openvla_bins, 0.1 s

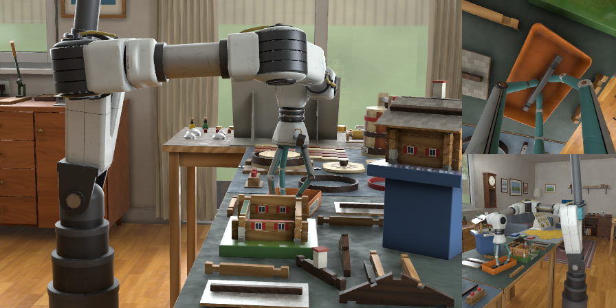R 137 121 1760, -2 98 18, -95 -8 30, 27, tips 0 -7 199, 23 14 199, -23 14 200. Base. Camera 425, 1 -99 -16

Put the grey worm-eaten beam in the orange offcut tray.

128 128 128 128 128 128 18 128 128 128 128 128 128 128 128 128 128 128 128
